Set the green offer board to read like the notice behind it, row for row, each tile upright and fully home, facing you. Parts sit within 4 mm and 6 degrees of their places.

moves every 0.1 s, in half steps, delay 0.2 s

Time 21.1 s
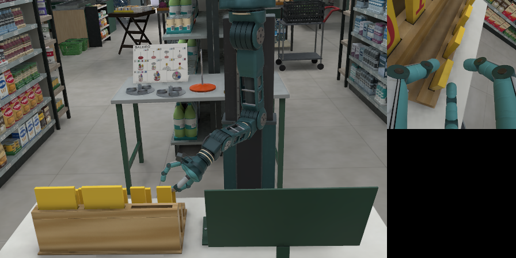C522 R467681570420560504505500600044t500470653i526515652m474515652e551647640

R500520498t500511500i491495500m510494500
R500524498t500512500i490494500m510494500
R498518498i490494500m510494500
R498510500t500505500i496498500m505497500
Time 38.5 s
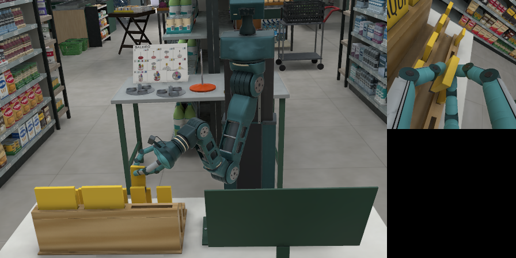C522 R447658559414551507508500600010t500482653i509505650m491505650e520685600

R611488482502502500500i497489495m502490496
R608486480i498489496m502490497
R610484480502500502500i498489496m501489497
R610484480504500501500t500521489i497488496m502489496
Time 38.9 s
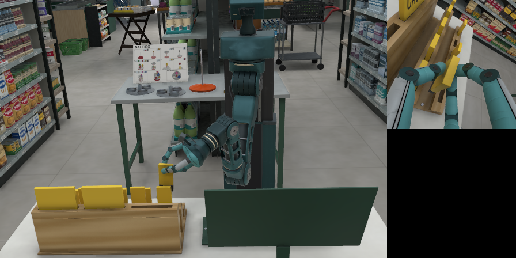C522 R470656556414550508509500600010t500482653i510506650m491505650e532686597

R611486482i497488496m502489496
R611488484502500500500i497488496m502489496
R612490490500498502500t500522488i497488495m502488496
R612494494500498502500i497488495m502488496
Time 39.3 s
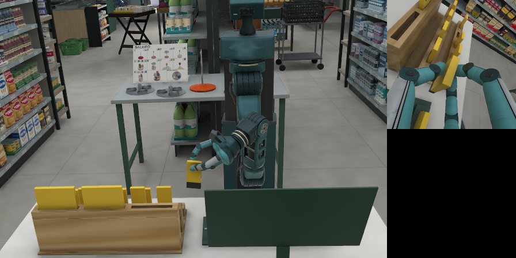C522 R494652552413549509509498600010t500482653i510506650m491505650e545684591

R611504498500498502500i497488496m502488496
R609514501500496500500i496487495m503488495
R606530505500496500500t500523487i496487495m503488495
R600546508498496500500i496487495m503488495
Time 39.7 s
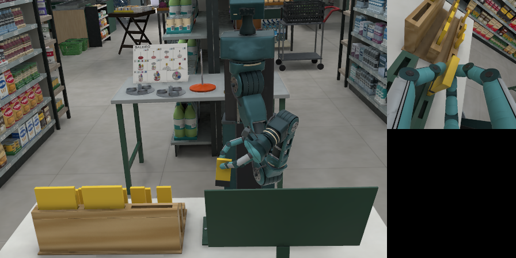C522 R515651550413548508508498600010t500482653i510506650m491505650e559683591

R588562510498496502500i496487495m503487496
R574574510498496502500t500524486i496486494m504487495
R551572507i496486494m504487495
R531562506500498498500i496486495m504487495
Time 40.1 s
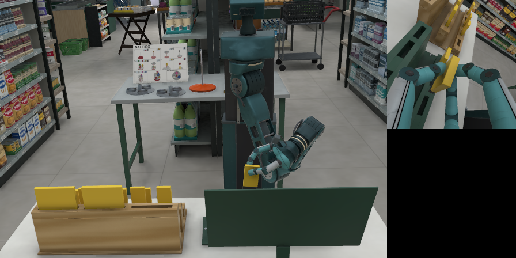C522 R540661552412547504504500600010t500482653i510506650m491505649e566685600

R514540502i495486495m504487495
R504520501t500525486i495486495m504486495
Ri495486495m504486495
Rt500524486i496486494m504487495
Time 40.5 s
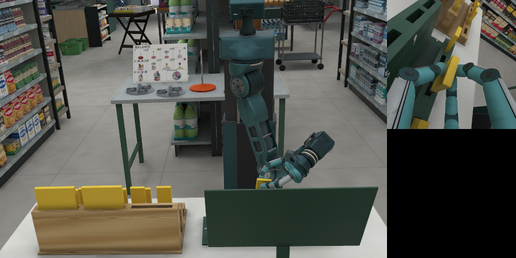C522 R548673553411546502502500600010t500482653i510506650m491505649e564688607

Ri496487494m503487495
Rt500523487i496487495m503487496
Ri496487495m503487495
R500502498i496487495m503487495
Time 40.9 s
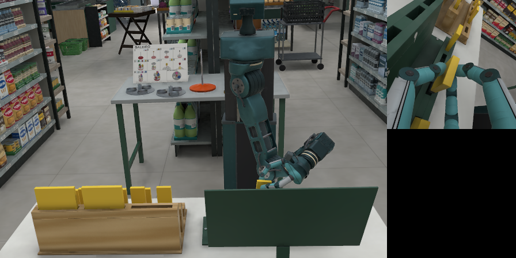C522 R548674553412547502502500600010t500482653i510506650m491505650e564688608

R499506496498498498500i496487495m503487495
R501512496i496487495m503487496
R506518497i496487495m503487495
R500520500499500492500i496487495m503487495
R490518499500500484500i496487495m503487495
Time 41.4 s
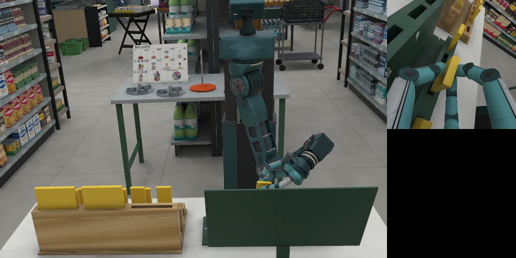C522 R548676553412547501502501600010t500482653i510506650m491505650e563688608

R488520500500500486500i496487495m503487495
R492526501i496487495m503487495
R498520500t500524486i496487495m503487495
Ri496487494m503487495
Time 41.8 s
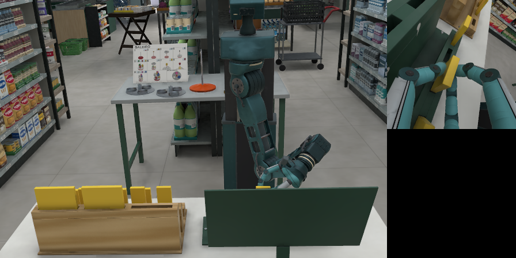C522 R547680552416554501502501600010t500482653i510506650m491505650e561689609

Ri496486494m504487495
Ri496486494m504487495
Rt500522488i495489495m504489495
R500500500t500509496i498495499m502495499
R500498500t500499500i501500500m499500500
Rt500499500
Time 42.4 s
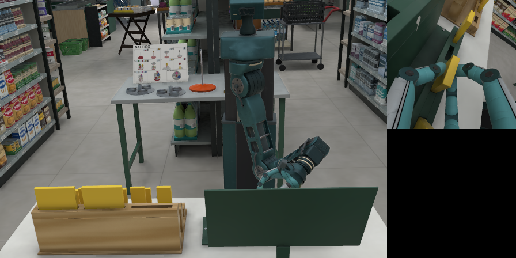C522 R547683553416554501502501600010t500482653i510506650m491505649e560689610

Rt500499500i502501500m498501500
R500498500t500499499i503501500m497501500
R500496500t500497499i505503500m495503500
R498478500t500491499i511507502m487508502
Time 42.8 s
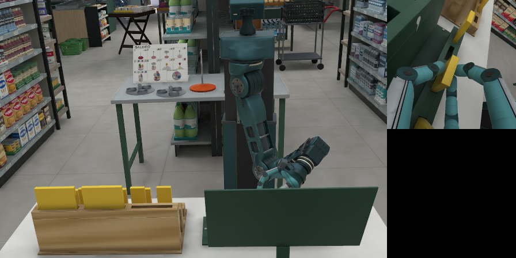C522 R547682553416555501502501600013t500479653i511506650m490506650e560689610

R497458505t500491500i512507502m487508502
R490440518t500494500i510506502m490506502
R483432537
R467440549502504502500m498501501
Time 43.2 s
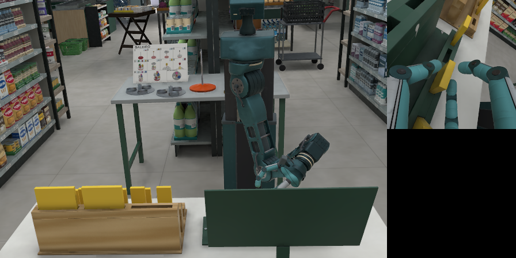C522 R547678553416555501502501600034t500471652i520512651m479512651e562688608

R449454554
R434462532504504501500
R423466501504506501500
R415470470
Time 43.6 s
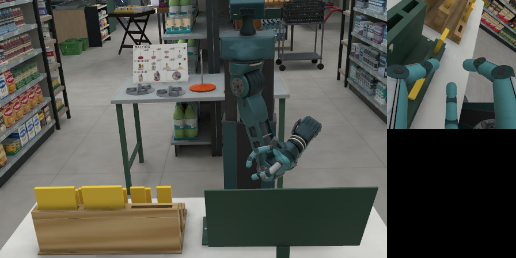C522 R540665562416554502503500600043t500470652i525515652m474515652e563688607

R408472453502504500500
R400476452
R393482457
R391488469500500498500
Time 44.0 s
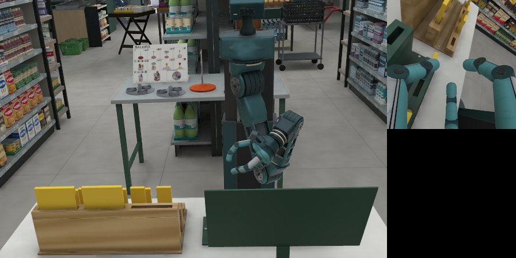C522 R524659560416554506506498600043t500470652i526515652m474515652e558686598

R388492482
R386494492499498496500
R385496500499498496500
R387498512499498496500
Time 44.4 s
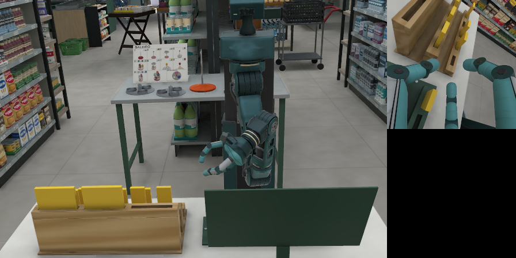C522 R502656552417555508508497600043t500470652i526515652m474515652e546684590

R388498524497498496500
R391500530497498496500
R391502530
R391506516498498498500
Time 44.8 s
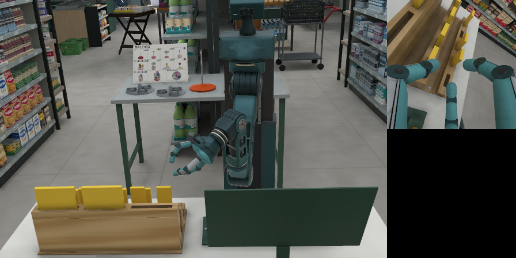C522 R474655554419558507507497600043t500470652i526515652m474515652e530682590

R391510498
R388514482
R391516471498498498500
R396522468
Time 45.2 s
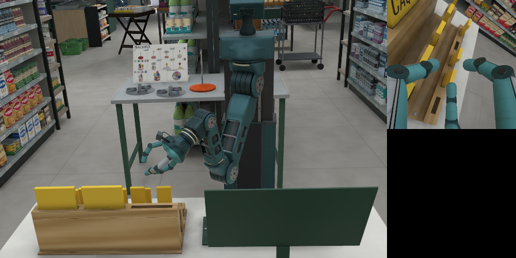C522 R450656557420560506506498600043t500470652i526515652m474515652e516681594

R403530470
R428536474
R459538482498498502500
R484528490
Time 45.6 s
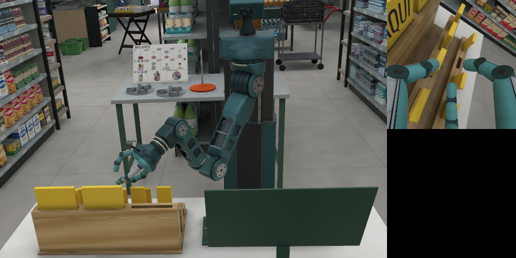C522 R428661552421561505506499600043t500470652i526515652m474515652e506676595

R497512496
hold
hold
R500514498t500502500i499500500m501499500
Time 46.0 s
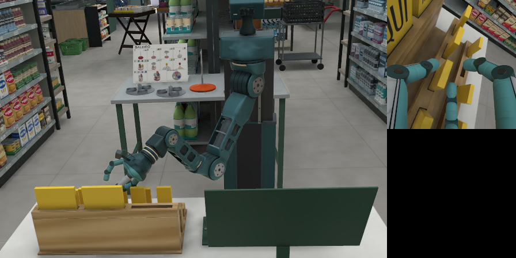C522 R422667549420560504505500600043t500470652i526515652m474515652e505677596

R500528498t500507500i494497500m506496500
R500526498t500512500i490494500m510494500
R502516498t500512500i490494500m510494500
Rt500503500i498499500m502499500
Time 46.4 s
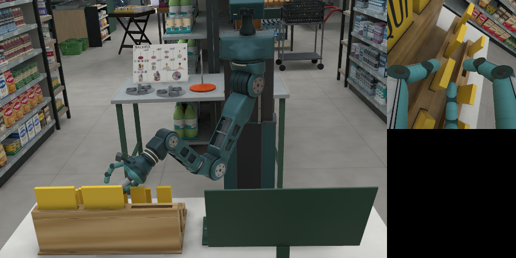C522 R422669549420560504505500600042t500471652i525515652m475515652e507678597

R500502500t500508497i490494495m511494495
Rt500518490i477487485m523487485
Rt500528483i467481475m533481474
R500492500t500529482i472484479m527484479
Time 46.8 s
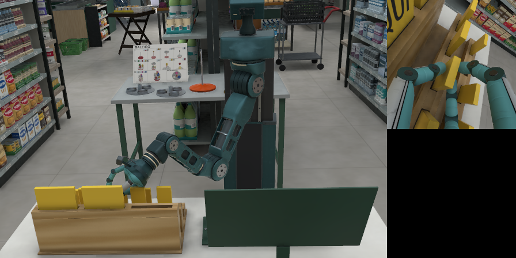C522 R422672549420560504505500600020t500482652i516509652m484509652e507679598

R500484500i480488484m521487484
R500472500t500530482i482489486m518488486
R502462502i483488487m517488486
R507454507t500529483i484488488m516488487
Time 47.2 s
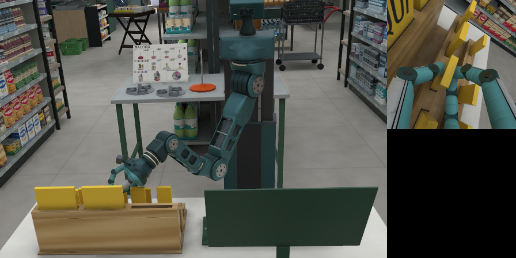C522 R422670549420560504505500600005t500480652i506503647m494503647e507678597

R516452516500502500500i485488488m515488488
R537454533504502501500i486488488m514488488
R561456544507502503500i487487489m513487489
R585462540507504503500t500528483i488487489m512487489
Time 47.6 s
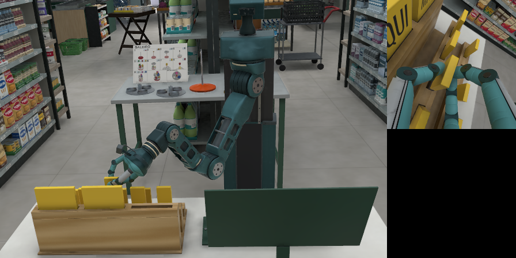C522 R424661551420560504505500600006t500480652i506504648m494503648e504675595

R599470526505504503500i489487490m512487490
R608478509505504503500i489487490m511486490
R610484494i490486490m510486490
R611488486i490486490m510486490
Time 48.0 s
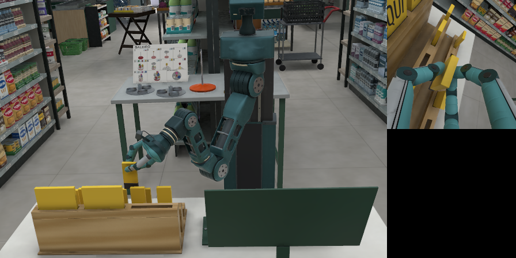C522 R437653558419558507507497600006t500480652i506504648m494503648e509677593

R609488482502504500500i491486491m509486491
R610488478i491486491m509486491
R610490478500502500500t500529483i492486491m509486491
R610494478498502500500i492486491m508485491
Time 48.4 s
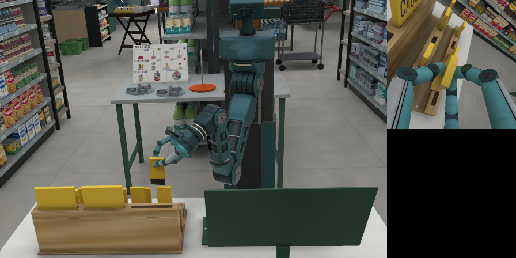C522 R463650556418556510508495600006t500481652i506504648m494504648e521679587

R610498480i492485492m508485492
R611500482498500500500t500529482i493485492m507485492
R609504482i494485492m506485492
R609508484i494485492m506485492
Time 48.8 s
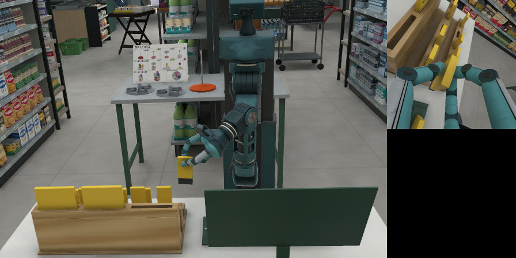C522 R484648552418556510509496599006t500481652i506504648m494504648e538678581

R607514487498498500500i494485493m506485493
R605522489i494485493m505484493
R602530493498496502500t500530481i495484492m505484492
R585540502498496502500i495484493m505484493
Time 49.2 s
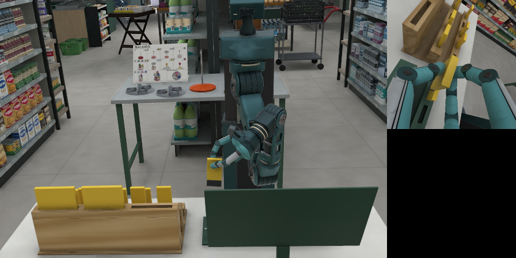C522 R510650548417556508508497600006t500481652i506504648m494504648e554679583

R564550511498496502500i496484493m504484493
R529564520498494502500i496484493m504484493
R500572526498494502500t500531480i496483493m504484493
R485568524498496500500i496483493m505484493
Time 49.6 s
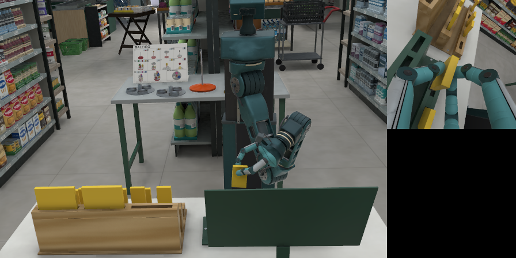C522 R528657548416555506506499600006t500481652i507504648m494504648e562683593

R486556518i495483493m505483493
R493536509i495483493m505483493
R498516500i496483493m505483493
Ri496483493m504484493
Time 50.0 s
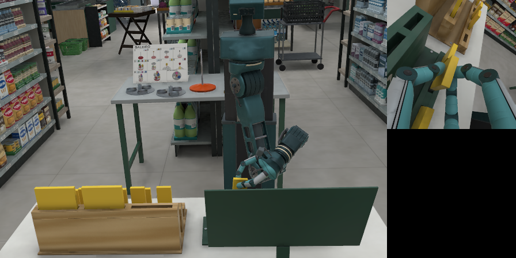C522 R528672553415553502502500600006t500481652i507504648m494504648e555690609

Ri496483493m504484493
Ri496483493m504484493
Ri496483493m504484493
R500500502i496483493m504484494
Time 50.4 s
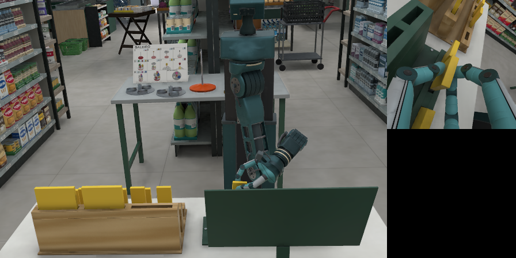C522 R528674553416554502502500600006t500481652i507504648m493504648e554690610

R500504502t500531479i496483493m504484493
R503508504500504502500i496483493m504484493
R505514503i496483492m504483493
R506518501t500532479i495483492m505483493
R498520500499500490500t500533478i494482492m506482492
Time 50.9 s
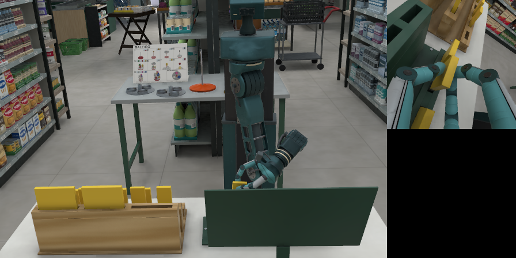C522 R528675554415553503504500600006t500481652i507504648m493504648e554690611

R488520500497500482500t500534477i493481491m507482491
R488522500498500486500i494481491m506481491
R494524501i494481491m506481491
R500516500i494481491m506482491
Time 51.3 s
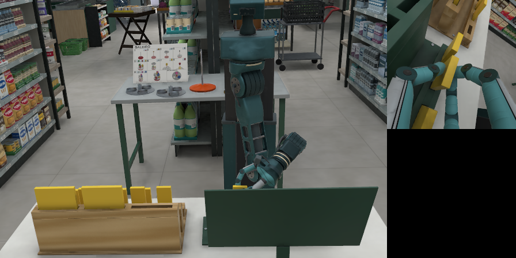C522 R528679554418557503504500600006t500481652i507504648m493504648e552691612

R500506500i494481491m506482491
Ri494481491m506482492
Ri494481491m506482492
Rt500527484i493489494m507489494
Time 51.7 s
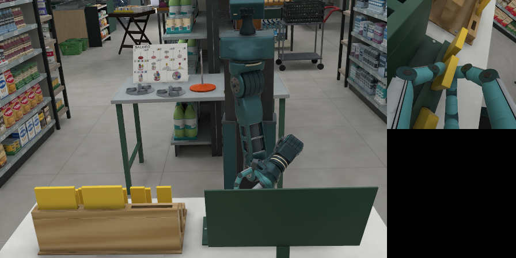C522 R527683554420560503504501600006t500481652i507504648m493504648e551691614

R500500500t500510495i498495498m502495498
Rt500499500i501500500m499500500
R500498500t500499500i501501500m499501500
Rt500499500i502501500m498501500
R500498500t500499499i502501500m498501500
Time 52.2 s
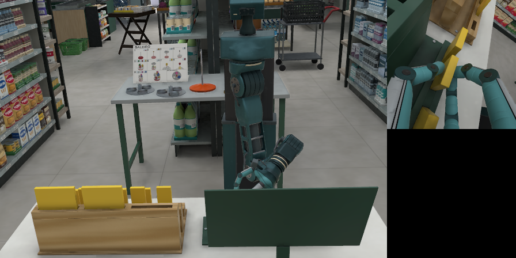C522 R527683554420560503504501600009t500478652i507504648m493504648e551691614

R500494500t500495499i508505501m492505501
R498476502502500500500t500490500i516509503m483510503
R499458504i514508504m485508504
R494446515504502501500t500497501i510506503m490506503
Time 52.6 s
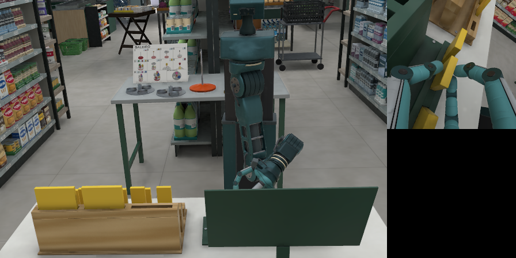C522 R527681554420560503504500600019t500475652i512507648m488507648e551691614

R490442526507504505500
R481448533511504506500m498501501
R470460531513506506500i502501501
R456472518513506504500
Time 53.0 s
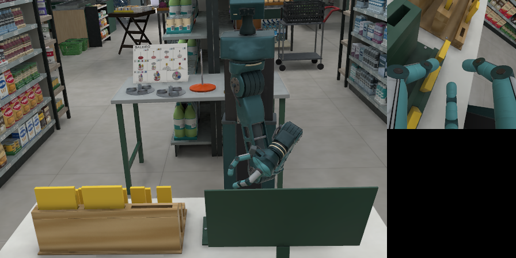C522 R525670558419558506506497600042t500469653i525514652m475514652e555690607

R444480504513506504500
R424488491512506502500
R406492481512504502500
R396494481510502499500
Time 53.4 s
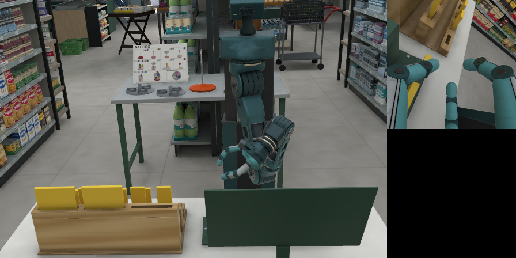C522 R515664562418555515510487599043t500469653i526515653m474515653e554688602

R393494487508500497500
R391492501503500495500
R393490515501498494500
R395490525499496492500
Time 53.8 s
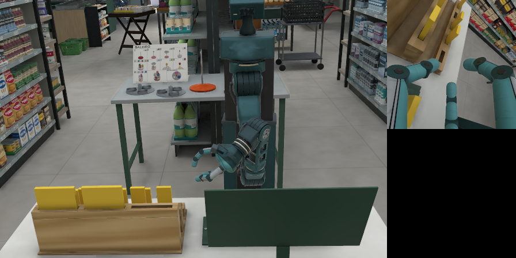C522 R492663559419555521512480597043t500469653i526515653m474515653e544686595

R398492533497496492500
R398500537495496495500
R398506539495496495500
R398512539493498497500
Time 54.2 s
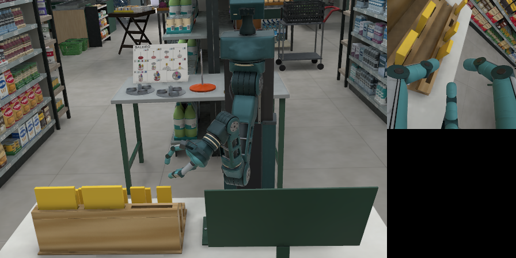C522 R470661565422559519509480598043t500469653i526515653m474515653e529684594

R398518539492498499500
R400526535492498499500
R403532530490496501500
R410536521488496504500
